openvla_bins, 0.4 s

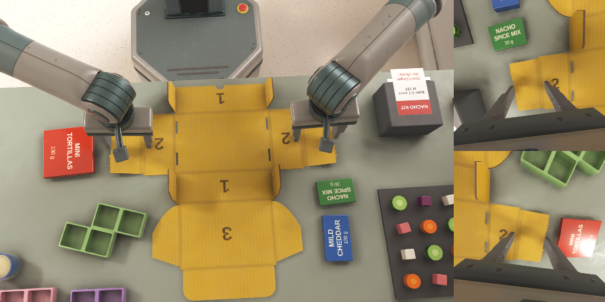R -230 -20 917, -11 28 95, -99 1 -12, 81. L 209 -40 925, 10 26 96, -99 8 9, 81. Base. Camera 899, 1 -27 -96

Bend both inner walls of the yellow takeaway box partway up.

134 122 108 130 147 121 158 123 123 107 127 109 133 158 128 128 128
